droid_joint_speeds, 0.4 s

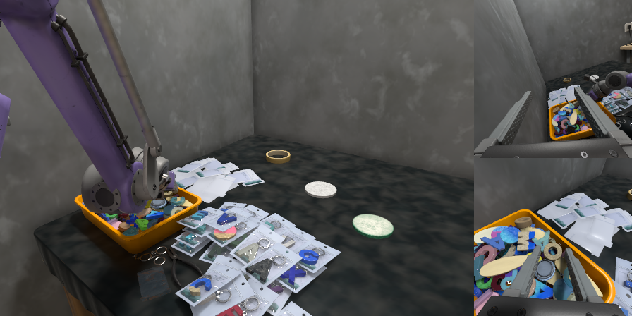R joints 12 28 149 24 32 159, 553 -256 69, 80 4 -60, -3 -99 -10, 45. L joints 3 -7 127 91 51 71, 429 12 323, 66 -75 -8, -75 -63 -21, 80. Torso joints 278. Camera -191 -403 451, 92 -6 -38, -8 -100 -4

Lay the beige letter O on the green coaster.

[-0.01, 0.08, 0.00, -0.02, 0.00, 0.02, 0.44, 0.00, 0.00, 0.00, 0.00, 0.00, 0.00, 0.00, 0.000]
